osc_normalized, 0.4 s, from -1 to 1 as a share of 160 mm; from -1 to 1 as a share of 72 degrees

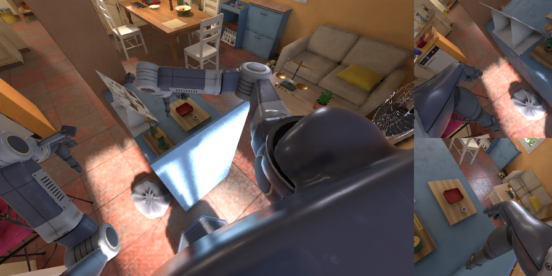R 568 -205 1208, 0 0 -100, 58 -81 0, 96, tips 15 -12 123, 21 106 124, 4 106 125, -13 107 122, -28 104 102. L 545 191 1208, 0 0 -100, -100 0 0, 96, tips 15 12 123, 21 -106 124, 4 -106 125, -13 -107 122, -28 -104 102. Base. Head -36 56. Camera 92 -39 1662, 46 -33 -83, -58 -81 0

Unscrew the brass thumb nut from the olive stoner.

[-0.001, -0.004, 0.000, 0.000, 0.000, 0.000, -1.00, 0.000, 0.000, 0.000, 0.000, 0.000, 0.000, 0.000, 0.000, 0.000, 0.000, 0.000, 0.000, 0.000, 0.000, 0.000, -0.001, -0.003, 0.001, 0.000, 0.000, 0.000, -1.00, 0.000, 0.000, 0.000, 0.000, 0.000, 0.000, 0.000, 0.000, 0.000, 0.000, 0.000, 0.000, 0.000, 0.000, 0.000, -0.036, -0.721, 0.190, 0.000, 0.000]
